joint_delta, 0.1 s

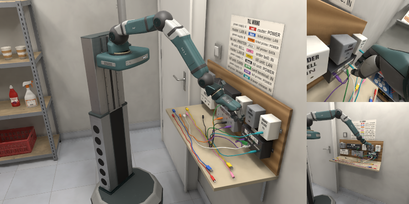R joints 5 68 74 -11 25, 800 -34 1086, 28 23 -93, 89 -42 16, 6, tips 15 31 125, 16 62 125, 6 44 75. Torso joints 936. Base. Camera 1098 -1096 1664, -54 73 -41, 81 58 -3

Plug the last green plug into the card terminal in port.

R501484521500407501t500501500i500500500m500500499 B500500500
